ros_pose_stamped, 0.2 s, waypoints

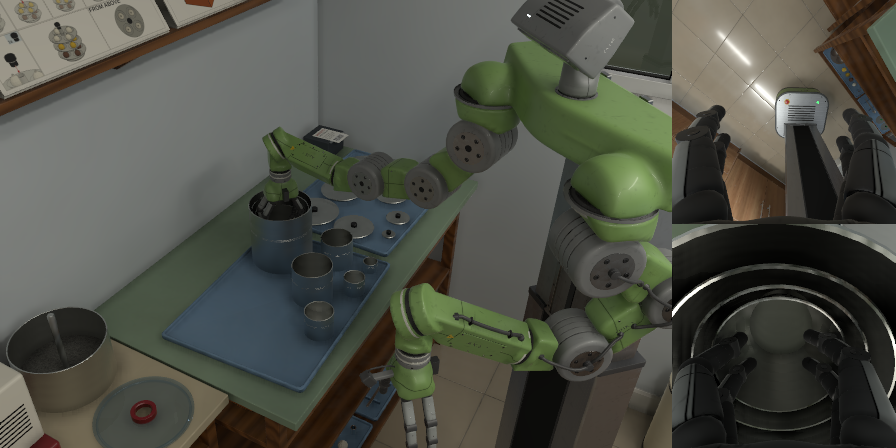R 417 -665 124, 0 -1 -100, -99 -10 0, 63, tips 18 -49 148, 18 30 150, -18 30 148, -18 -43 150. L 355 157 228, 0 0 -100, 0 -100 0, 126, tips 18 74 147, 18 -74 147, -18 -74 147, -18 74 147. Base. Camera 696 875 1177, -23 -80 -56, -96 27 1
right_pose: {position: {x: 0.4173, y: -0.6652, z: 0.1236}, orientation: {x: 0.743, y: -0.670, z: 0.004, w: 0.002}}
right_gripper: {position: 0.0629}
right_thumb: {thumb_x: 0.0177, thumb_y: -0.0486, thumb_z: 0.1478}
right_index: {index_x: 0.0184, index_y: 0.0303, index_z: 0.1496}
right_middle: {middle_x: -0.0184, middle_y: 0.0300, middle_z: 0.1484}
right_ring: {ring_x: -0.0184, ring_y: -0.0430, ring_z: 0.1503}
left_pose: {position: {x: 0.3554, y: 0.1569, z: 0.2280}, orientation: {x: -1.000, y: 0.000, z: 0.001, w: 0.000}}
left_gripper: {position: 0.1261}
left_thumb: {thumb_x: 0.0184, thumb_y: 0.0740, thumb_z: 0.1466}
left_index: {index_x: 0.0184, index_y: -0.0741, index_z: 0.1465}
left_middle: {middle_x: -0.0184, middle_y: -0.0741, middle_z: 0.1465}
left_ring: {ring_x: -0.0184, ring_y: 0.0741, ring_z: 0.1465}
base: {forward: 0.0000, left: 0.0000, turn_left: 0.000}

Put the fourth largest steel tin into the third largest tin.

right_pose: {position: {x: 0.4158, y: -0.6646, z: 0.1223}, orientation: {x: 0.743, y: -0.670, z: 0.006, w: 0.001}}
right_gripper: {position: 0.0938}
right_thumb: {thumb_x: 0.0182, thumb_y: -0.0648, thumb_z: 0.1447}
right_index: {index_x: 0.0184, index_y: 0.0448, index_z: 0.1494}
right_middle: {middle_x: -0.0184, middle_y: 0.0471, middle_z: 0.1479}
right_ring: {ring_x: -0.0184, ring_y: -0.0518, ring_z: 0.1491}
left_pose: {position: {x: 0.3550, y: 0.1575, z: 0.2282}, orientation: {x: -1.000, y: 0.000, z: 0.001, w: -0.001}}
base: {forward: -0.0001, left: -0.0002, turn_left: 0.000}
